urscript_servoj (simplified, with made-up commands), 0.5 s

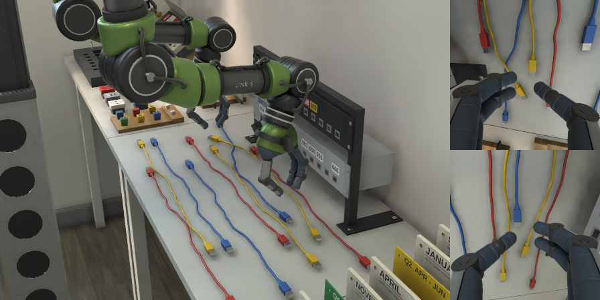R joints -10 -3 85 -3 -110 -2, 409 -172 889, 21 1 -98, 95 22 20, 22, tips 0 -20 145, 12 20 147, -12 20 147. L joints -2 -7 89 -4 -110 -4, 388 217 889, 21 1 -98, -97 11 -21, 22, tips 0 20 145, 12 -19 147, -12 -19 147. Torso joints 840. Base. Camera -118 -1195 1527, 32 84 -43, 93 -37 -3
right: servoj([-0.1746, -0.0470, 1.4826, -0.0548, -1.9262, -0.0415])
right: rq_move(210)
right: set_thumb([0.000, -0.020, 0.145])
right: set_index([0.012, 0.020, 0.147])
right: set_middle([-0.012, 0.020, 0.147])
left: servoj([-0.0421, -0.1145, 1.5525, -0.0648, -1.9248, -0.0659])
left: rq_move(210)
left: set_thumb([0.000, 0.020, 0.145])
left: set_index([0.012, -0.019, 0.147])
left: set_middle([-0.012, -0.019, 0.147])
set_torso([0.840])
set_base([0.000, 0.000, 0.0000])

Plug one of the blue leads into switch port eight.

right: servoj([-0.1636, -0.0109, 1.4303, -0.0139, -1.9419, 0.0184])
right: set_index([0.012, 0.019, 0.147])
right: set_middle([-0.012, 0.019, 0.147])
left: servoj([-0.0243, -0.0789, 1.5036, -0.0204, -1.9425, -0.0066])
left: rq_move(211)
left: set_index([0.012, -0.019, 0.146])
left: set_middle([-0.012, -0.019, 0.146])
